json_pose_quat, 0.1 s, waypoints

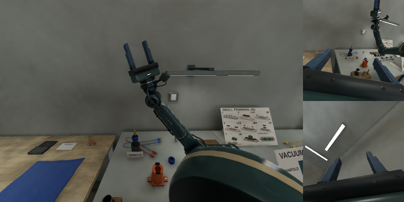R 388 -355 664, 26 17 95, -23 -95 23, 67. L 383 111 400, 28 -96 -7, -96 -28 -3, 110. Base. Head -51 18. Camera 88 -73 592, 60 -74 -32, -78 -63 0
{"right": {"position": [0.388, -0.355, 0.664], "rotation": [0.130, 0.117, 0.103, 0.979], "gripper": 0.067}, "left": {"position": [0.383, 0.111, 0.400], "rotation": [0.402, 0.578, -0.448, 0.551], "gripper": 0.110}, "base": [0.000, 0.000, 0.000], "head": [-0.888, 0.321]}

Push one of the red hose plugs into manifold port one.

{"right": {"position": [0.411, -0.344, 0.649], "rotation": [0.134, 0.188, 0.163, 0.959], "gripper": 0.065}, "left": {"position": [0.383, 0.111, 0.398]}, "base": [0.001, 0.000, 0.000]}
